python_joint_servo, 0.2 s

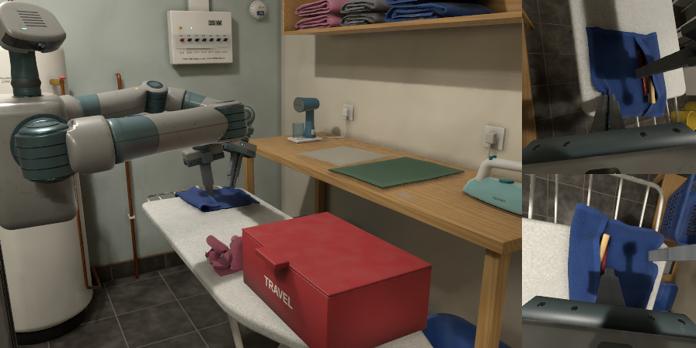R joints 93 -5 -97 84 -94 81 0, 575 177 901, 14 4 -99, 99 0 14, 0. L joints 98 28 -117 59 -49 88 -64, 677 234 902, -36 -26 -89, -93 0 38, 4. Torso joints 662. Base. Camera 38 -1261 1369, 44 86 -25, 89 -46 -2
right.servo_j([1.631, -0.092, -1.696, 1.465, -1.642, 1.408, -0.005])
right.gripper.move(0.000)
left.servo_j([1.713, 0.496, -2.039, 1.036, -0.847, 1.527, -1.116])
left.gripper.move(0.004)
torso.move(0.662)
base.move(0.000, 0.000, 0.000)

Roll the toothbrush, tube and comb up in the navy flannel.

right.servo_j([1.632, -0.089, -1.696, 1.496, -1.643, 1.411, 0.024])
left.servo_j([1.713, 0.495, -2.039, 1.033, -0.846, 1.529, -1.117])
left.gripper.move(0.002)
